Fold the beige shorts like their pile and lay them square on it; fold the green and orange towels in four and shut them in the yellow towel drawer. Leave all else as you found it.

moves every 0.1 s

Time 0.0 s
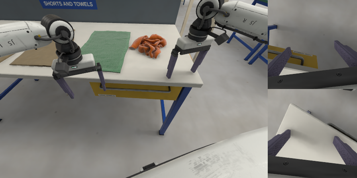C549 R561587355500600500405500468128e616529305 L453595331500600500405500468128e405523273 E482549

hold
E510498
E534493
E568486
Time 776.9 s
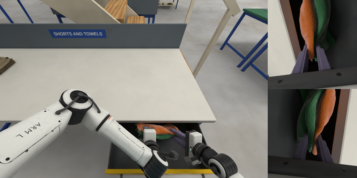C549 R556657309468569565499432573023e600594195 L518649309498575566500566425021e459568296 E500549

R488503502 L487504502
R493502501 L492503501
R500502496498500499500 L500505496498501499500
R513505475482502496500e523492508 L513517475483503496500
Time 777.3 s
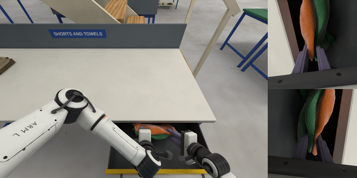C549 R553659309470571564499433574023e595596195 L515651308499576565500565424021e456569297 E500549

R526507452466504493500e548484525 L524529452468505492500
R526506455469504493500e544486527 L523526455471504492500
R517507474482503495500e521494517 L514517476483502494500
R507505490492501497500 L506509491
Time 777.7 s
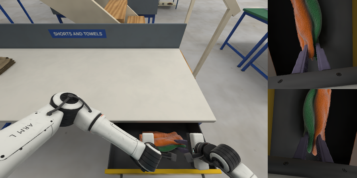C549 R562661293480592535499464593022e609591203 L523661293510593535501535406021e451572296 E500549

L501503497497501499500
hold
R500500499
hold
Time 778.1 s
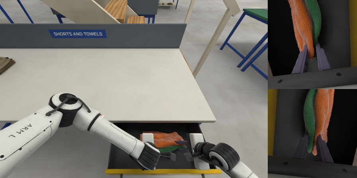C549 R563662292481593533499466594022e610591204 L524662292511594533501533406021e451572296 E500549

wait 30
L500500500
R500498500501500500500 L500498500501500500500
R500496501503500500500 L500496501503500500500
R500494501504500500500 L500494501504500500500
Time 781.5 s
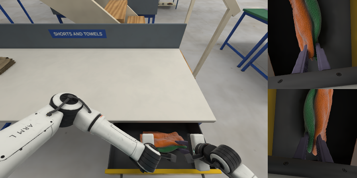C549 R563661293481592535499464593022e610591202 L524661293511593536501536407021e451572296 E500549

R500493501505500500500 L500493502505500500500
R500492502506500500500 L500492502506500500500
R500492502506500500500 L500492502506500500500
R500493502506500500500 L500493501506500500500
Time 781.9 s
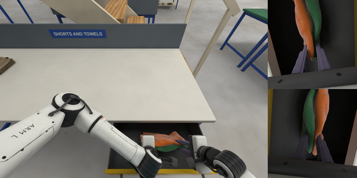C549 R563658293481588543499456590022e610589198 L524658293511589544501544410021e453572296 E500549

R500495501505500500500 L500495501505500500500
R500497501503500500500
hold
hold
hold
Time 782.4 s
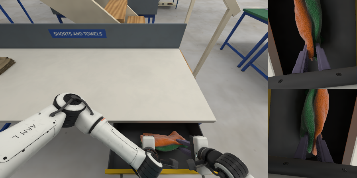C549 R563657294481587546499453588022e609588196 L524657293511588546501547412021e454572296 E500549

hold
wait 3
R500493499498500500500 L500493500498500501500
R500486499496500500500 L500486499496500501500
R500483499495500500500 L500483499495500500500
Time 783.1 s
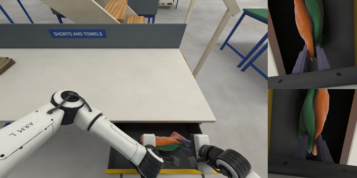C549 R563653293481589542499457590022e611588198 L524653293511590542501543410021e453570297 E500549

R500483499494500500500 L500483499494500500500
R500481500493500500500 L501481500493500500500
R500481501492500500500 L500481500492500500500
R500479501491500500500 L500479501491500500500
